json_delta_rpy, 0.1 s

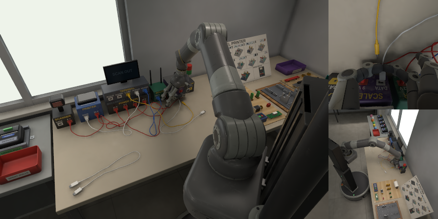R 470 -547 29, 7 7 -100, 56 82 10, 0, tips 0 -13 158, 30 95 176, 0 7 161, -30 95 176. Base. Camera 54 460 816, 35 -69 -63, -90 -44 -2

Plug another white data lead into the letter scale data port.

{"arm": {"position": {"x": 1.3, "y": -1.0, "z": 0.8}, "rotation": {"roll": -0.1, "pitch": -0.2, "yaw": 0.1}}}
